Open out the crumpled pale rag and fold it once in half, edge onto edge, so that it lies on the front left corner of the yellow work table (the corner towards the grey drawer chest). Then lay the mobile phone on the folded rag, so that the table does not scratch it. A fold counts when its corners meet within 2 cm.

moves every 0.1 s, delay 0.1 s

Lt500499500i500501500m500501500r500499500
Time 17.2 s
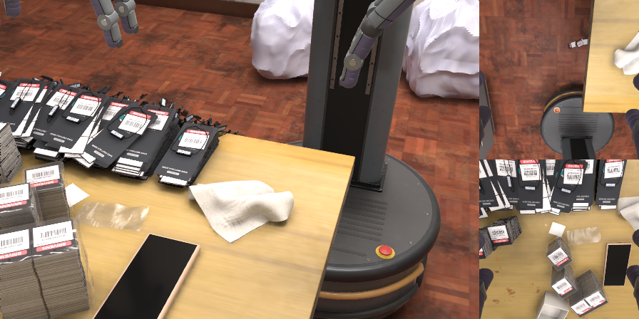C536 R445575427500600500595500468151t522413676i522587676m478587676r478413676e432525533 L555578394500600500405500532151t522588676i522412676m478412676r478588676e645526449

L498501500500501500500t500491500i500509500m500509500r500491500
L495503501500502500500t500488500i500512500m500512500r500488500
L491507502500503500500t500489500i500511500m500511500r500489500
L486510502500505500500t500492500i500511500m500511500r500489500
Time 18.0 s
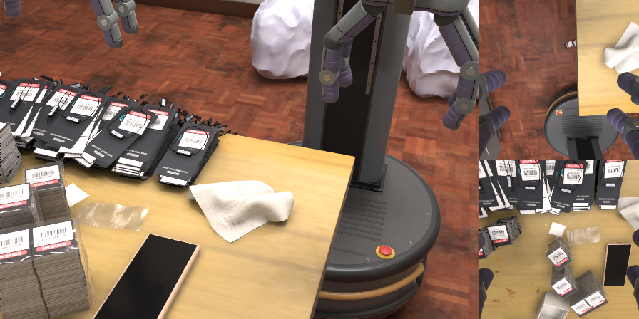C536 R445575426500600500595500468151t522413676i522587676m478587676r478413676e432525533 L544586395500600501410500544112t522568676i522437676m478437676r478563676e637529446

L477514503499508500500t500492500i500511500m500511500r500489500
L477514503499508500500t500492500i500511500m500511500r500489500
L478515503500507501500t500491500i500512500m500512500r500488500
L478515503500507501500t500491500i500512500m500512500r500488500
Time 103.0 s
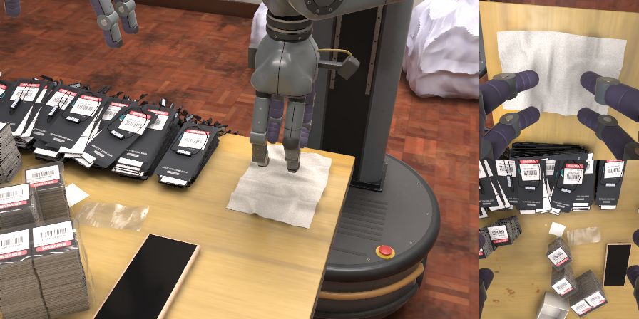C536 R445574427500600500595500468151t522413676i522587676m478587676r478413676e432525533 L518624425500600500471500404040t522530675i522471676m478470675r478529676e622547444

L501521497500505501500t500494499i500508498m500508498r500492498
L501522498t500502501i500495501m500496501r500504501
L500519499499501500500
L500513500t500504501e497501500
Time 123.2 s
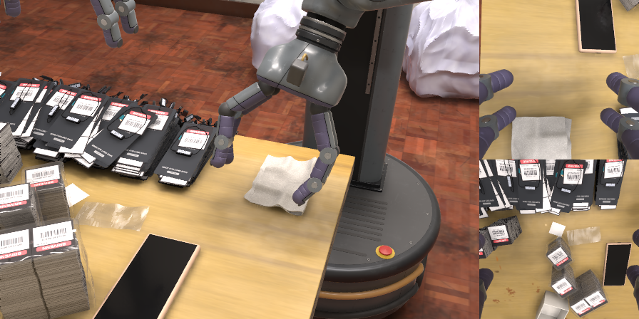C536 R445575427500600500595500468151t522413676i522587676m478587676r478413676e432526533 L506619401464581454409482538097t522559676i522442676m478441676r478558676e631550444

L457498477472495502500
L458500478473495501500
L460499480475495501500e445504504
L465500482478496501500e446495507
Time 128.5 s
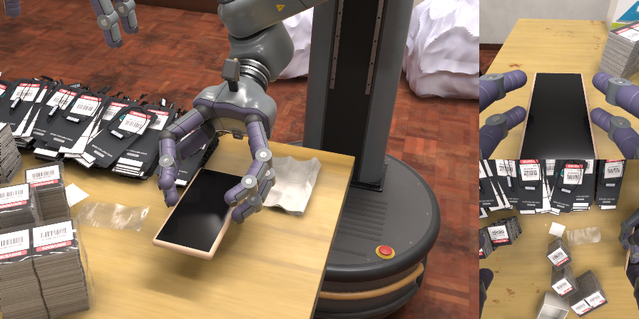C536 R445575426500600500595500468151t522413676i522587676m478587676r478413676e432525533 L495618396469538413406500533068t522544676i522457676m478454676r478546676e602531447

L535501540500500500500e518488499
L534501540m500516498r500485498
L534502539
L530506535m500517498
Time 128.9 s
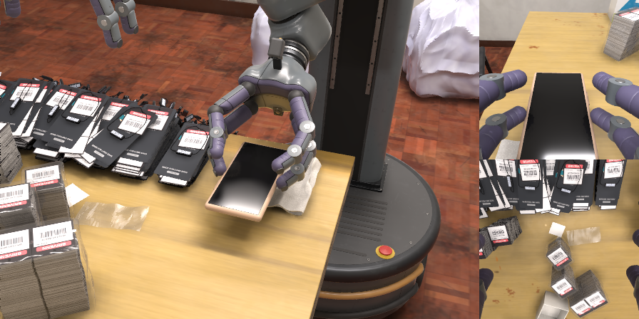C536 R445575426500600500595500468151t522413676i522587676m478587676r478413676e432525533 L510619413468538413406500534068t522544676i522457676m478454676r478546676e610526446

L526511530r500484497
L519516522499500499500m500518497
L512519514
L506519508500500500500r500483497
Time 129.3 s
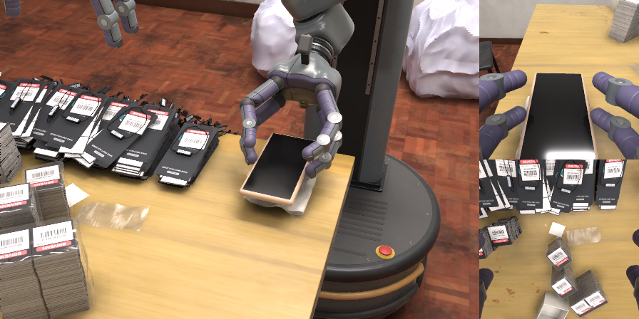C536 R445575427500600500595500468151t522413676i522587676m478587676r478413676e432525533 L518625423468538413406500534068t522544676i522457676m478454676r478546676e611529445

L503516504m500519497
L501511502r500482497
L501506501
L501503500m500520497
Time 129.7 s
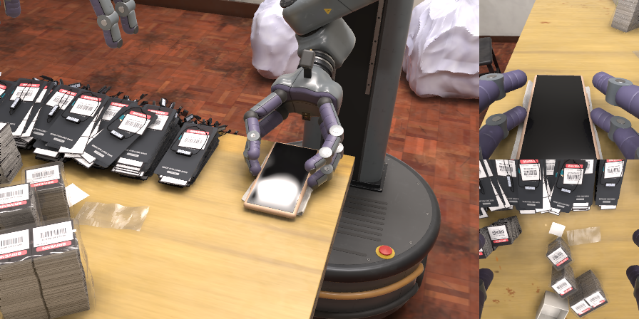C536 R445575427500600500595500468151t522413676i522587676m478587676r478413676e432525533 L519631424468538413406500534068t522544676i522457676m478454676r478546676e610533445

L500501500r500481497
hold
Lm500521497
Lt500505500i500495500m500517497r500485497
Lt500512500i500488500m500508499r500493499
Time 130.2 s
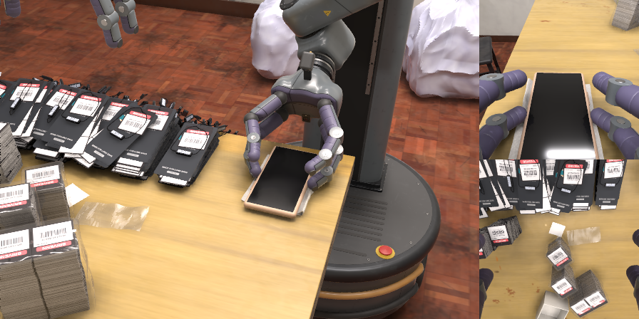C536 R445575427500600500595500468151t522413676i522587676m478587676r478413676e432525533 L519631424468538413406500534070t522545676i522456676m478454676r478546676e610533445

Lm500506499r500495499
Lm500504499r500496499
Lm500503499r500498499
Lm500501500r500499500
Lm500500499r500501500
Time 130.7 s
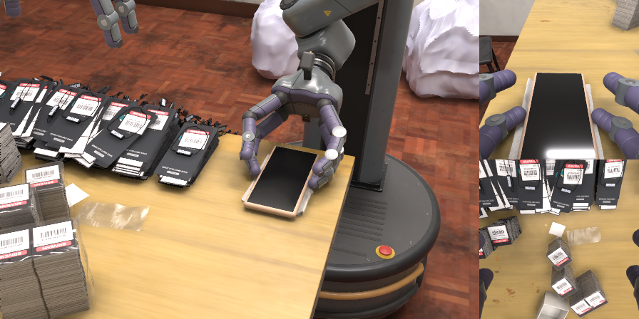C536 R445575427500600500595500468151t522413676i522587676m478587676r478413676e432525533 L519631424468538413406500534091t522555676i522445676m478453676r478548675e610533445

Lm500498500r500502500
Lm500497500r500503500
Lm500496500r500505500
Lm500494501r500506501
hold
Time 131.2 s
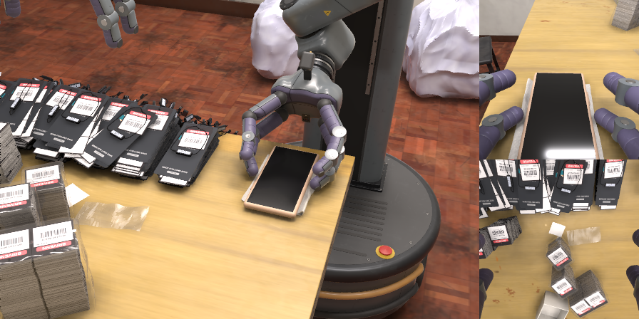C536 R445575427500600500595500468151t522413676i522587676m478587676r478413676e432525533 L519631424468538413406500534091t522555676i522445676m478448676r478553676e610533445

L501499500m500496500r500503500
L500495500
L500489500
L501480502501500500500
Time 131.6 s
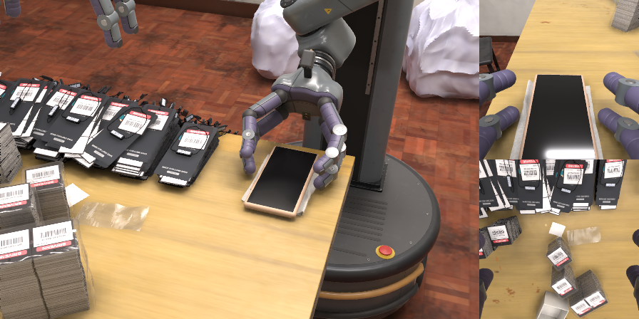C536 R445575426500600500595500468151t522413676i522587676m478587676r478413676e432525533 L519629424468538413406500534091t522555676i522445676m478445676r478555676e611531445

L502472505502500499500
L503464509504500499500e516473505
L505459514507500498500
L506456517508500497500
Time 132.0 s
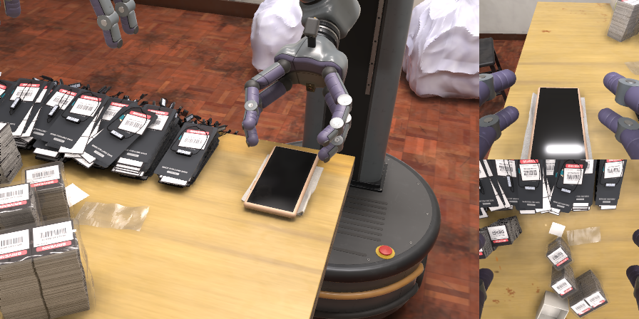C536 R445575426500600500595500468151t522413676i522587676m478587676r478413676e432525533 L521614428469544416406500534091t522555676i522445676m478445676r478555676e618521447

L506456518508500497500
L504465514506499498500
L503476510505499498500
L501488505
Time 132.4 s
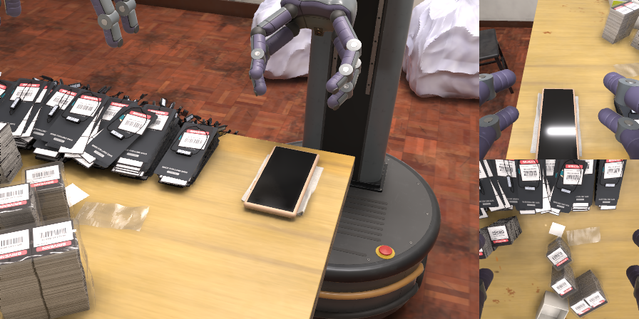C536 R445574427500600500595500468151t522413676i522587676m478587676r478413676e432525533 L523599434471553420406500534091t522555676i522445676m478444676r478555676e627512450

hold
hold
hold
hold
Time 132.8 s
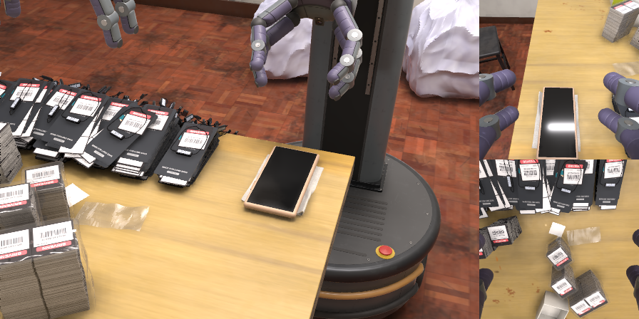C536 R445575427500600500595500468151t522413676i522587676m478587676r478413676e432525533 L523598434472554421406500534091t522555676i522445676m478444676r478555676e628512450

hold
hold
hold
hold
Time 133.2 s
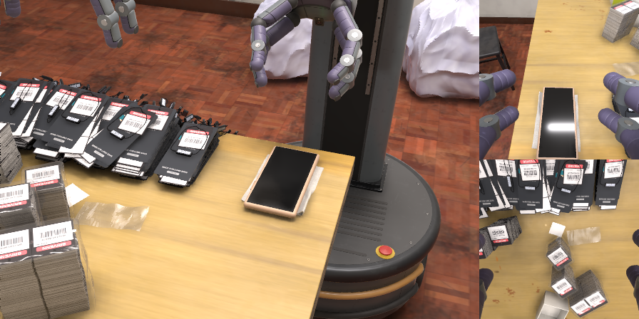C536 R445575427500600500595500468151t522413676i522587676m478587676r478413676e432525533 L523598434472554421406500534091t522555676i522445676m478444676r478555676e628512450

hold
hold
hold
hold
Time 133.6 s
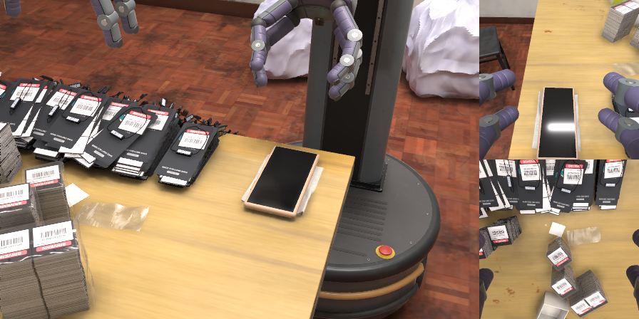C536 R445575427500600500595500468151t522413676i522587676m478587676r478413676e432525533 L523598434472554421406500534091t522555676i522445676m478444676r478555676e628512450

done
